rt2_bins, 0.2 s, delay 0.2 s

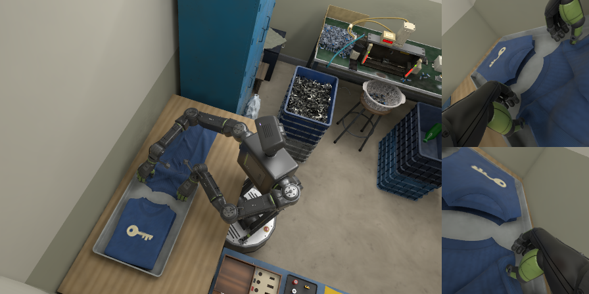R 574 -355 843, 0 0 -100, 97 24 0, 32, tips 15 23 124, 21 70 125, 4 70 125, -13 71 121, -27 72 109. L 438 -164 843, 0 0 -100, -98 -20 0, 32, tips 15 -23 124, 21 -70 125, 4 -70 125, -13 -71 122, -28 -73 110. Base. Camera 767 463 2490, -35 -41 -84, -84 54 9

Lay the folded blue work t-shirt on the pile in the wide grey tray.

0 128 128 128 128 128 128 170 128 128 128 128 128 128 128 128 128 128 128 128 128 128 128 128 128 128 128 128 128 171 128 128 128 128 128 128 128 128 128 128 128 128 128 128 128 128 128 128
